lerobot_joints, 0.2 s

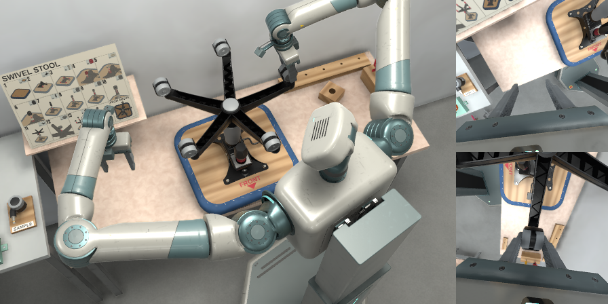R joints 124 39 -117 118 -70 87 173, 503 -241 427, -5 -19 -98, 97 -23 0, 49. L joints 117 64 -110 108 102 -91 10, 545 413 408, 0 0 -100, -52 -86 0, 74. Torso joints 756. Base. Camera -286 512 1784, 42 -26 -87, -58 -82 -4
{"right_j1.pos": 124.3, "right_j2.pos": 39.4, "right_j3.pos": -116.9, "right_j4.pos": 118.0, "right_j5.pos": -69.8, "right_j6.pos": 86.7, "right_j7.pos": 172.8, "right_grip.pos": 38, "left_j1.pos": 116.6, "left_j2.pos": 64.2, "left_j3.pos": -109.8, "left_j4.pos": 107.7, "left_j5.pos": 101.9, "left_j6.pos": -90.5, "left_j7.pos": 10.5, "left_grip.pos": 58, "t1.pos": 756.0, "forward.pos": 0.0, "left.pos": 0.0, "turn_left.pos": 0.0}

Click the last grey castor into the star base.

{"right_j1.pos": 124.7, "right_j2.pos": 38.8, "right_j3.pos": -119.1, "right_j4.pos": 118.4, "right_j5.pos": -70.3, "right_j6.pos": 84.5, "right_j7.pos": 172.9, "right_grip.pos": 30, "left_j1.pos": 116.5, "left_j2.pos": 64.2, "left_j3.pos": -109.8, "left_j4.pos": 107.7, "left_j5.pos": 101.8, "left_j6.pos": -90.4, "left_j7.pos": 10.5, "left_grip.pos": 58, "t1.pos": 756.5, "forward.pos": -0.1, "left.pos": 0.0, "turn_left.pos": 0.0}
